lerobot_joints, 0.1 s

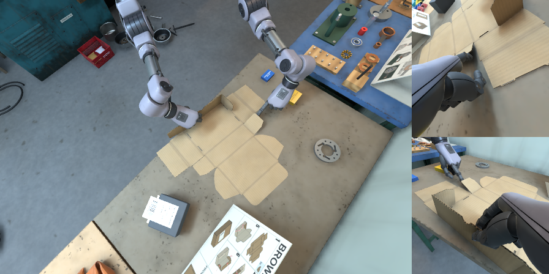R joints 43 -11 50 35 -81 -33, 602 -16 62, -35 32 -88, 68 73 0, 0, tips 17 41 125, 21 54 125, 5 50 125, -12 43 55, -28 40 50. L joints 41 13 49 35 -79 -65, 610 340 11, -9 13 -99, -57 80 16, 0, tips 33 -78 95, 30 -143 97, 5 -40 64, -11 -38 59, -27 -35 56. Torso joints 482. Base. Camera 994 -25 802, -35 3 -93, 22 97 -5
{"right_j1.pos": 43.0, "right_j2.pos": -10.7, "right_j3.pos": 50.5, "right_j4.pos": 35.4, "right_j5.pos": -80.6, "right_j6.pos": -32.7, "right_grip.pos": 0, "right_thumb_x.pos": 17.2, "right_thumb_y.pos": 40.9, "right_thumb_z.pos": 124.6, "right_index_x.pos": 21.1, "right_index_y.pos": 54.2, "right_index_z.pos": 124.9, "right_middle_x.pos": 5.0, "right_middle_y.pos": 49.5, "right_middle_z.pos": 124.7, "right_ring_x.pos": -11.8, "right_ring_y.pos": 42.9, "right_ring_z.pos": 55.3, "right_little_x.pos": -27.8, "right_little_y.pos": 40.2, "right_little_z.pos": 50.3, "left_j1.pos": 41.2, "left_j2.pos": 13.0, "left_j3.pos": 48.9, "left_j4.pos": 34.9, "left_j5.pos": -78.6, "left_j6.pos": -65.3, "left_grip.pos": 0, "left_thumb_x.pos": 33.0, "left_thumb_y.pos": -78.2, "left_thumb_z.pos": 94.8, "left_index_x.pos": 30.3, "left_index_y.pos": -143.0, "left_index_z.pos": 96.6, "left_middle_x.pos": 5.0, "left_middle_y.pos": -40.1, "left_middle_z.pos": 64.1, "left_ring_x.pos": -11.2, "left_ring_y.pos": -37.7, "left_ring_z.pos": 58.6, "left_little_x.pos": -26.6, "left_little_y.pos": -35.1, "left_little_z.pos": 55.7, "t1.pos": 482.5, "forward.pos": 0.0, "left.pos": 0.0, "turn_left.pos": 0.0}

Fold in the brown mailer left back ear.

{"right_j1.pos": 42.9, "right_j2.pos": -10.8, "right_j3.pos": 49.2, "right_j4.pos": 35.0, "right_j5.pos": -79.7, "right_j6.pos": -33.3, "right_grip.pos": 0, "right_thumb_x.pos": 20.9, "right_thumb_y.pos": 80.6, "right_thumb_z.pos": 101.6, "right_index_x.pos": 19.0, "right_index_y.pos": 34.9, "right_index_z.pos": 115.4, "right_middle_x.pos": 5.0, "right_middle_y.pos": 32.1, "right_middle_z.pos": 113.3, "right_ring_x.pos": -11.6, "right_ring_y.pos": 42.5, "right_ring_z.pos": 55.7, "right_little_x.pos": -27.6, "right_little_y.pos": 40.3, "right_little_z.pos": 50.3, "left_j1.pos": 41.1, "left_j2.pos": 13.1, "left_j3.pos": 49.2, "left_j4.pos": 35.0, "left_j5.pos": -78.9, "left_j6.pos": -65.2, "left_grip.pos": 0, "left_thumb_x.pos": 33.0, "left_thumb_y.pos": -78.2, "left_thumb_z.pos": 94.8, "left_index_x.pos": 29.3, "left_index_y.pos": -139.2, "left_index_z.pos": 102.0, "left_middle_x.pos": 5.0, "left_middle_y.pos": -40.1, "left_middle_z.pos": 64.7, "left_ring_x.pos": -11.1, "left_ring_y.pos": -37.7, "left_ring_z.pos": 58.5, "left_little_x.pos": -26.5, "left_little_y.pos": -35.1, "left_little_z.pos": 56.3, "t1.pos": 481.2, "forward.pos": 0.2, "left.pos": -0.1, "turn_left.pos": 0.0}
